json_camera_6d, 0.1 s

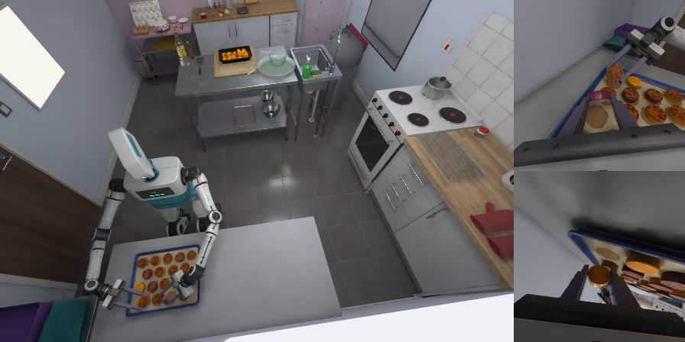R -615 699 1123, 89 41 20, 13 -65 74, 51. L -487 679 1126, -71 65 26, -60 -76 25, 51. Base. Camera 2138, -5 -55 -83
{"right": {"position": [-0.615, 0.699, 1.123], "rotation": [-0.439, 0.635, 0.636, 0.132, -0.654, 0.745], "gripper": 0.051}, "left": {"position": [-0.487, 0.679, 1.126], "rotation": [-0.361, -0.018, -0.932, -0.603, -0.758, 0.248], "gripper": 0.051}, "base": [0.000, 0.000, 0.000]}

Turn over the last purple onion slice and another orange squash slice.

{"right": {"position": [-0.615, 0.710, 1.140], "rotation": [-0.378, 0.423, 0.823, 0.254, -0.808, 0.532], "gripper": 0.048}, "left": {"position": [-0.485, 0.689, 1.142], "rotation": [-0.520, -0.221, -0.825, -0.483, -0.720, 0.498], "gripper": 0.048}, "base": [0.000, 0.000, 0.000]}
